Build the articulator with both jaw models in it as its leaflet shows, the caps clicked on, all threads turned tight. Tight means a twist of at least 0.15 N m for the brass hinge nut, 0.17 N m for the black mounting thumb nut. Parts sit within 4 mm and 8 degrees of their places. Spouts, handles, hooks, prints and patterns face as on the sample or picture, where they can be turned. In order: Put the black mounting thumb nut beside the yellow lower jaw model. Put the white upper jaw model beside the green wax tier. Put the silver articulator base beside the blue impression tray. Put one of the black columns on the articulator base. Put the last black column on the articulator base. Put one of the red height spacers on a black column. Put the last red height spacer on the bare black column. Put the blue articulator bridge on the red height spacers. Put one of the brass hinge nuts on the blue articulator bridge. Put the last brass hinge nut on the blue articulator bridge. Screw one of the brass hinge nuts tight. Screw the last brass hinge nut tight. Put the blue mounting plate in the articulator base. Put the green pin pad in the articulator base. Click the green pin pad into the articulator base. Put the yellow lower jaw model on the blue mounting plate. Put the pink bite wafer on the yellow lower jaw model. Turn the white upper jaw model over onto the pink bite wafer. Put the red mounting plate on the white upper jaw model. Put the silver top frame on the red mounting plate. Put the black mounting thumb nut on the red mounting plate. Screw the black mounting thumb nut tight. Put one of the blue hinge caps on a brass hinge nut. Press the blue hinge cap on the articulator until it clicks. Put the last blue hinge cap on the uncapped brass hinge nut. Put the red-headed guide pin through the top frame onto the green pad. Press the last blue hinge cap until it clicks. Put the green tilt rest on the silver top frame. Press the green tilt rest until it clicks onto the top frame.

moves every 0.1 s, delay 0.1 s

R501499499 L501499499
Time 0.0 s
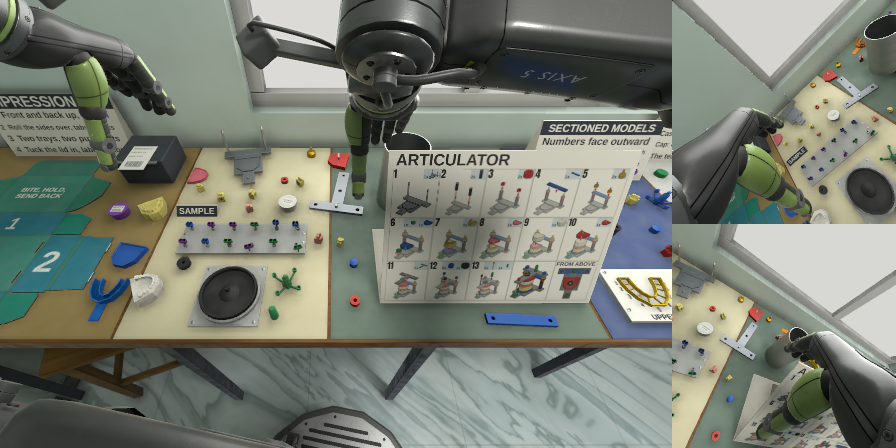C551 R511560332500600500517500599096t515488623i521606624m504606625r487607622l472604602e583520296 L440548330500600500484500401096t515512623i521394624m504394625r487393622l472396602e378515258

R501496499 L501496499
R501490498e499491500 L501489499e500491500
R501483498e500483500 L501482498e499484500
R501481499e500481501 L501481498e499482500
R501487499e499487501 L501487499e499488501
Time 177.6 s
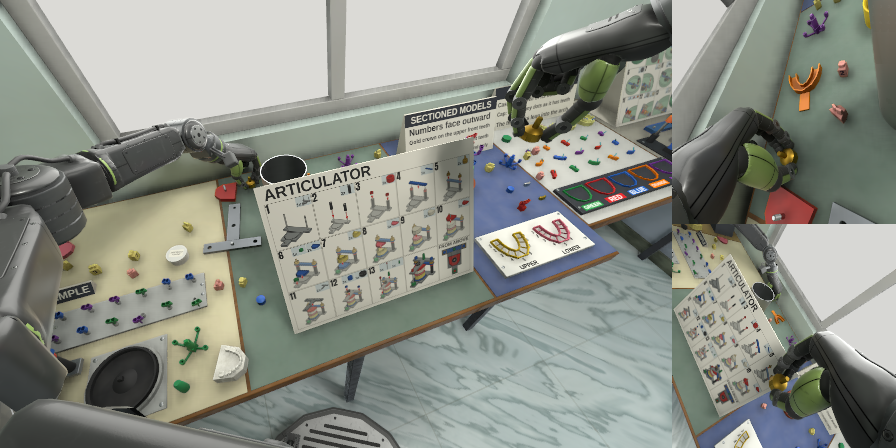C551 R566551338499600499419500559017t515529624i524561626m506561625r490542556l478541551e623525264 L440634398499600500444499417017t515468624i524436626m506435625r490459564l479461558e407563309

Lt501489497r500500497l501500497
Ll500500498
L500497499r500500497l500500498
R497500499500498500500 L500493499l500500498e501494501
R494502501500495500500 L500487499
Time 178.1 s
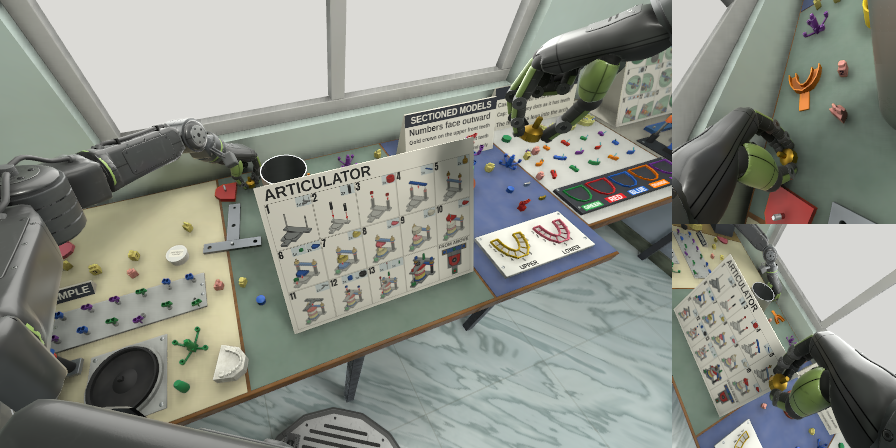C551 R566551338499600499419500559017t515529624i524561626m506561625r490542556l478541551e623525264 L440634398499600500444499417016t515468624i524437625m506435625r491460560l479460555e407563309

R489504502500491500500 L500478498r499499498l500499498
R484506503501488500500 L501471496500499500500
R480507504501485500500 L501464492
R480508505501484500500 L501460486500499500500r500499498l500499499
R480508505501485500500 L502457480500498500500
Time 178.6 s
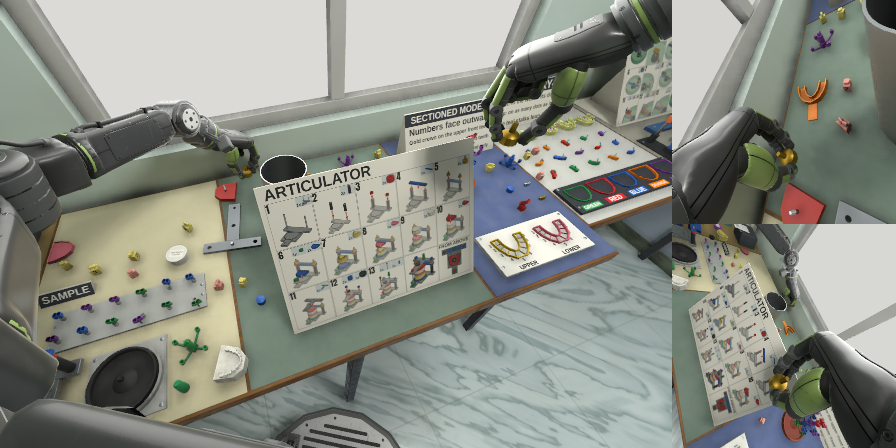C551 R559554340499600500410500543017t515529624i524561626m506561625r490542556l478541551e619527270 L440622397499600500445500417016t515468624i524437625m506435625r490459558l479459552e403555308

R482506503501486500500 L502459477499497500500e482477487
R488505502501490500500e492501510 L502471480e487483489
R493503501500494500500e492501509 L502485485500499500500r500498499
R497501500500497500500 L502498491
L501504497
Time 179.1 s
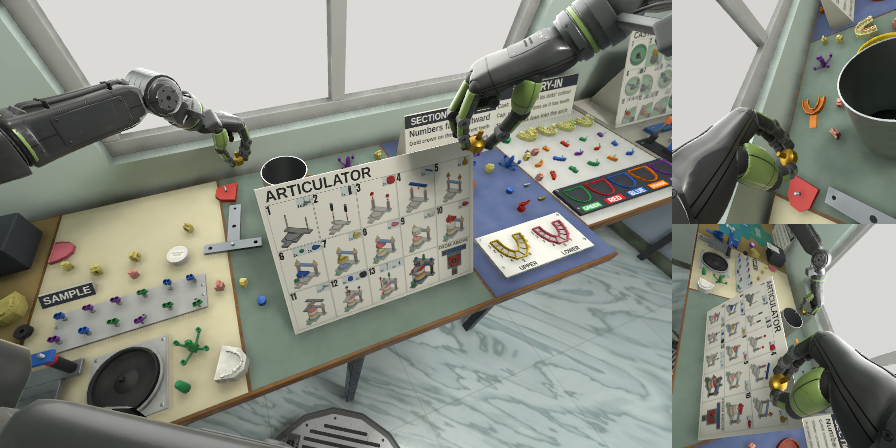C551 R551558342500600500403500522017t515529624i524561626m506561625r490542556l478541551e614528278 L441605388499600501448500415016t515468624i524437625m506435625r490458556l478459551e394546301

hold
hold
hold
L501499498
hold
hold
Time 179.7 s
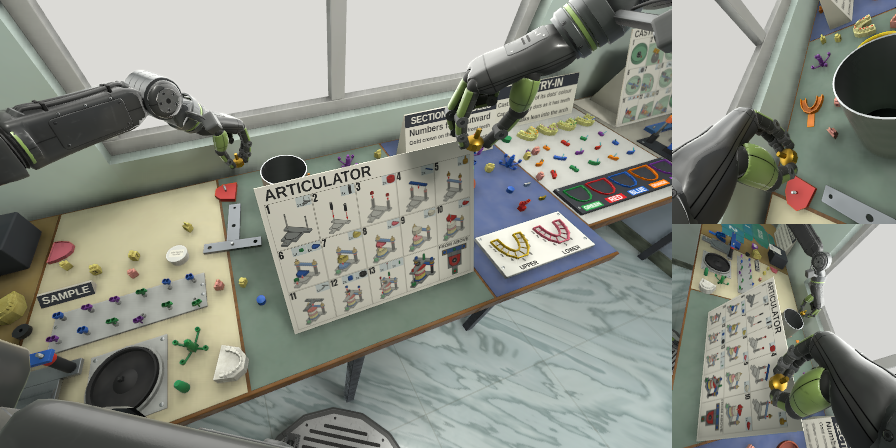C551 R551558342500600501402500521017t515529624i524561626m506561625r490542556l478541551e614528278 L442606387499600500448500415016t515468624i524437625m506435625r490457555l478458551e393547300

R502499499
hold
R501499498
hold
hold
B498502502
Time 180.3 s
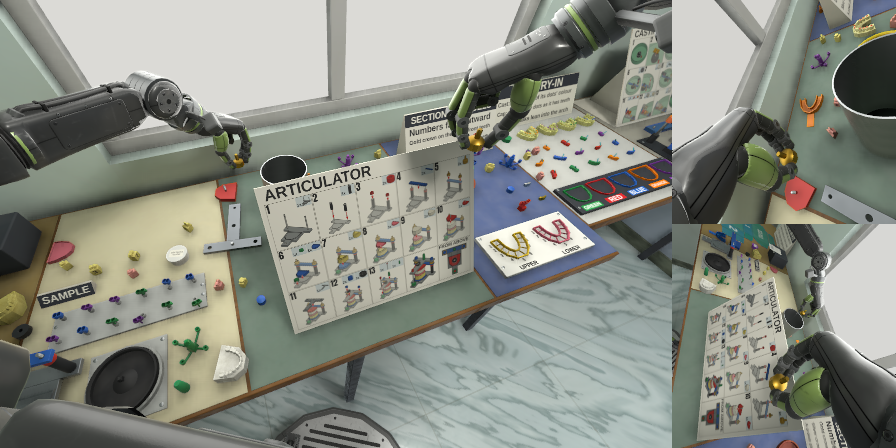C551 R551558342500600501402500522017t515529624i524561626m506561625r490542556l478541551e614528278 L442606387499600500448500415016t515468624i524437625m506435625r490457555l478458551e393547300

B492510509
B482520519
B473530528
B467538536
B462543541
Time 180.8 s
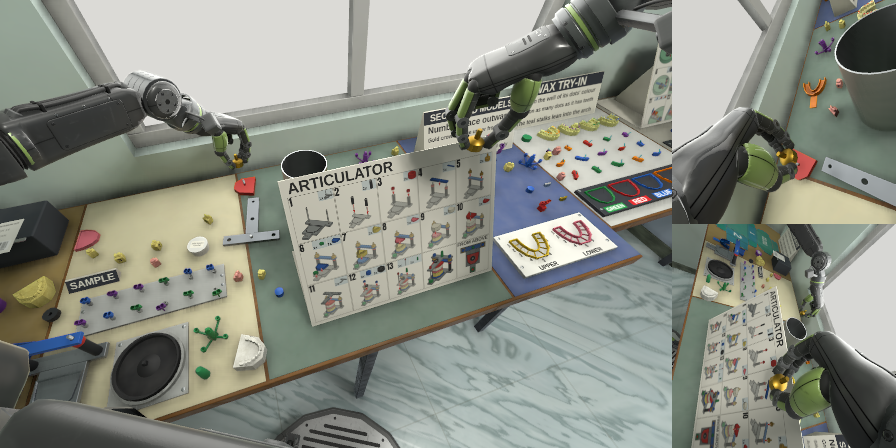C551 R550558341499600500402499522017t515529624i524561626m506561625r490542556l478541551e611528276 L440606386498600500448499415016t515468624i524437625m506435625r490457555l478458551e390547298

B459545543
B460543542
B464540539
B469535533
B476527526
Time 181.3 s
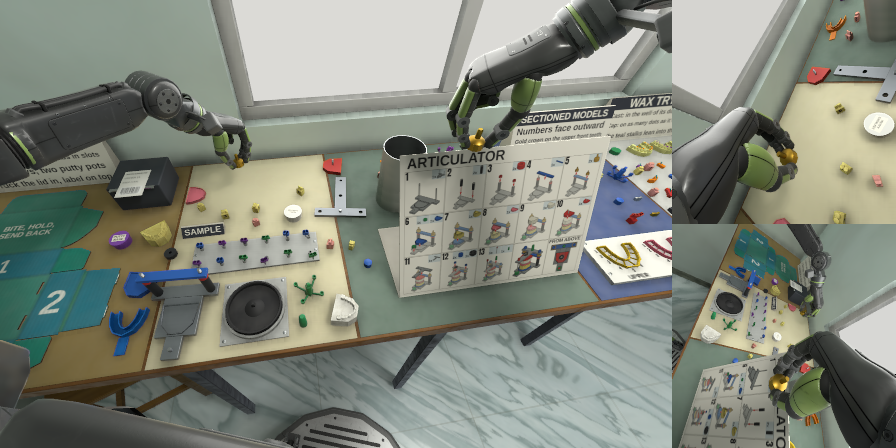C551 R552558342500600501402500522017t515529624i524561626m506561625r490542556l478541551e615528278 L442606387499600500448500415016t515468624i524437625m506435625r490457555l478458551e395547301

Lm500506497 B484518517
B493508508
B496507505
B493515511
B487527521
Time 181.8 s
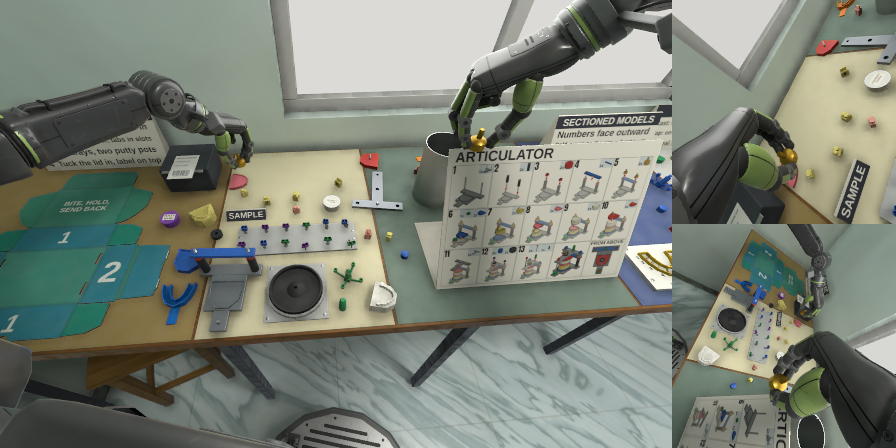C551 R552558343500600501402499522017t515529624i524561626m506561625r490542556l478541551e614529278 L443606388499600500448500415016t515468624i524437625m506435625r490457555l478458551e395547301

B481538530
B477547535
B474553539
B473553540
B474551539
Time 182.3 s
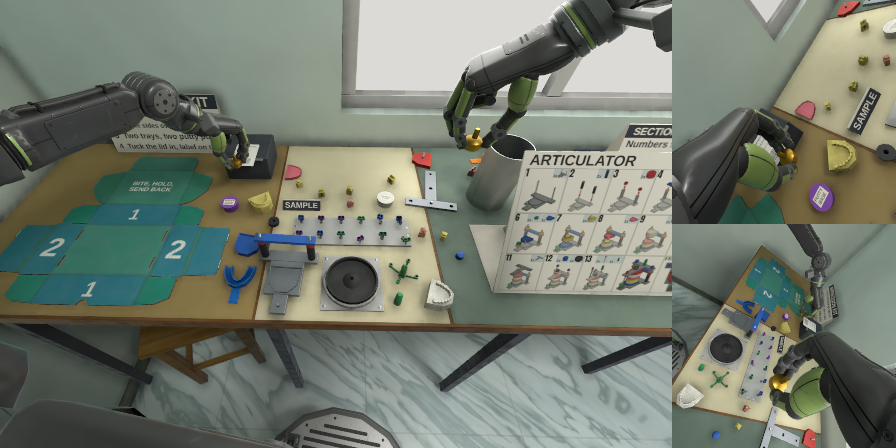C551 R550557341500600501402500521017t515529624i524561626m506561625r490542556l478541551e614528278 L441606387499600500448500414016t515468624i524437625m506435625r490457555l478458551e393547299

B476546536
B479540531
B485530524
B491519515
B496508506
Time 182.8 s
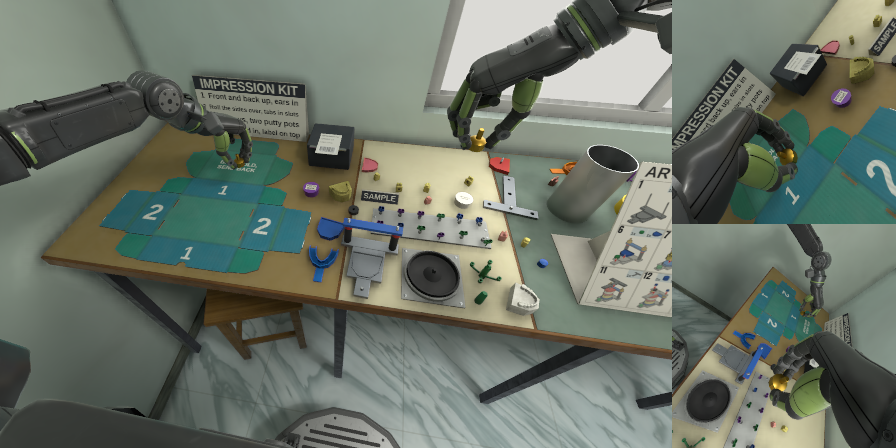C551 R552558342500600501402500522017t515529624i524561626m506561625r490542556l478541551e616528278 L443606387499600500448500415016t515468624i524437625m506435625r490457555l478458551e395547301

hold
hold
hold
hold
hold
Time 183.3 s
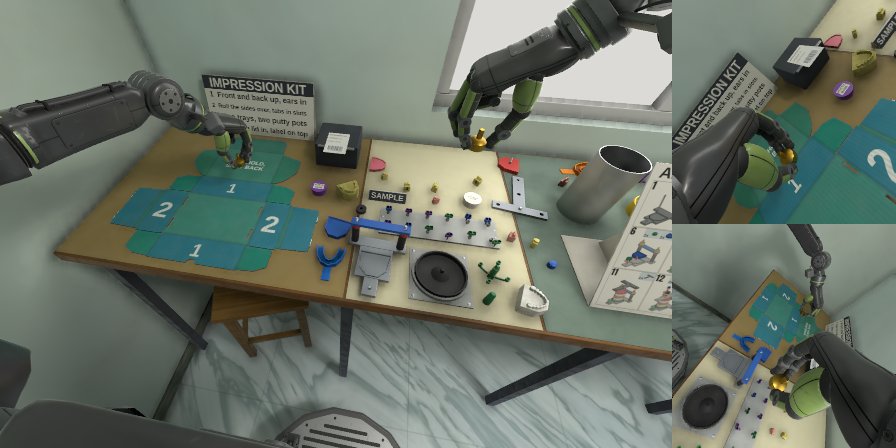C551 R551558342499600500402499522017t515529624i524561626m506561625r490542556l478541551e613528278 L441606387499600500448499415016t515468624i524437625m506435625r490457555l478458551e392547300

hold
hold
hold
L502498499
L502498498
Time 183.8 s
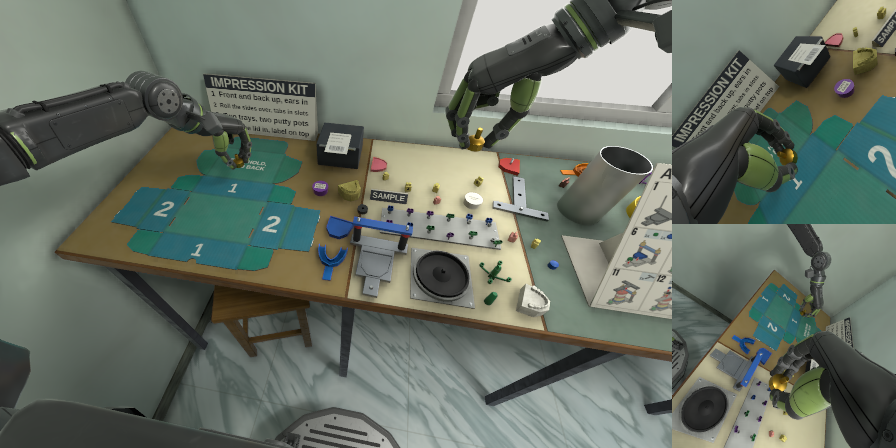C551 R551558342500600501402500522017t515529624i524561626m506561625r490542556l478541551e614528278 L442606387499600500448500415016t515468624i524437625m506435625r490457555l478458551e394547300

L507498495500499500500
L515498490
L528497484500498500500
L539497479500496500500
L546497476500495500500
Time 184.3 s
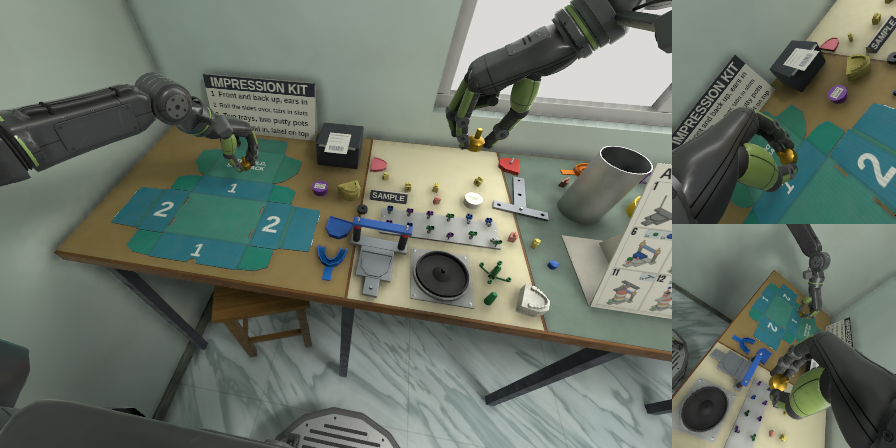C551 R551558342500600501402500522017t515529624i524561626m506561625r490542556l478541551e614528278 L451606383499600500450500413016t515468624i524437625m506435625r490457555l478458551e395546301

L548497474500496500500e513494511
L548497474500496500500e516494513
L547497474500495500500e521496516
L548497474500495500500e524496517
L548497474500496500500
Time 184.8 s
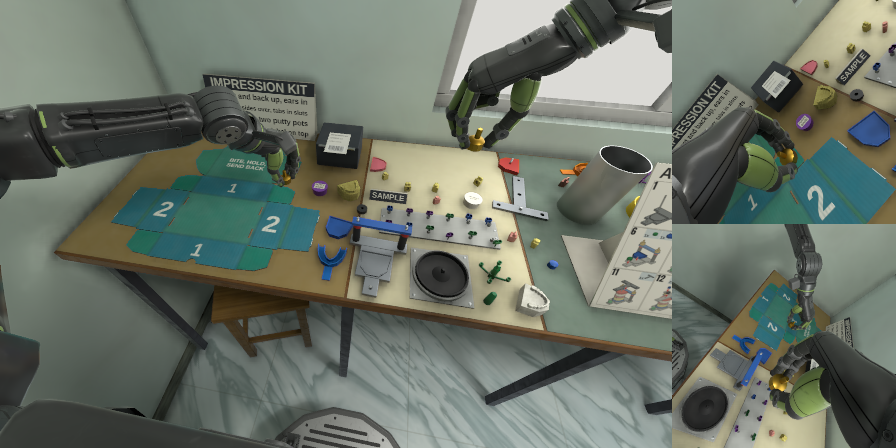C551 R551558342500600501402500522017t515529624i524561626m506561625r490542556l478541551e614528278 L474605371499600500457500410016t515468624i524437625m506435625r490457555l478458551e401543307

L547497474500496500500
L547496475500495499500
L546498475500495499500
L544499476500496500500e540498516
L535504481500497500500e535499512
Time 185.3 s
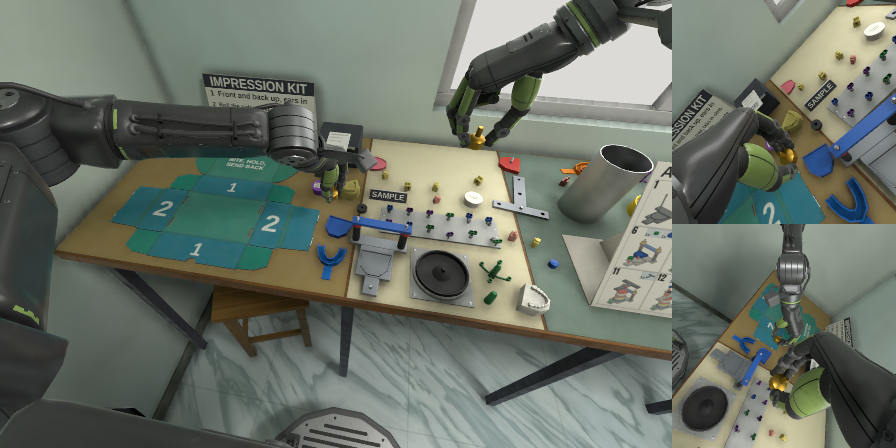C551 R551557342500600501402500522017t515529624i524561626m506561625r490542556l478541551e613528278 L501603358500600500465500406016t515468624i524437625m506435625r490457555l478458551e418542316

Rt501511498m499495499r500501499l500501500 L524508487500498500500
L512510492
L503507497
L499504499
hold
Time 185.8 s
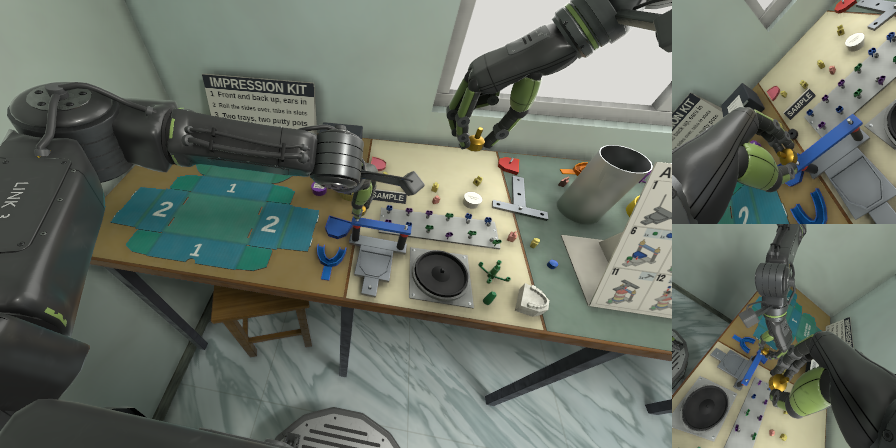C551 R551558342500600501402499522017t514529625i524561626m506561626r490543556l478542551e613528278 L513608352499600500468500405016t515468624i524437625m506435625r490457555l478458551e429544320

hold
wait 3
L498499499
L498499499500499500500
hold
hold
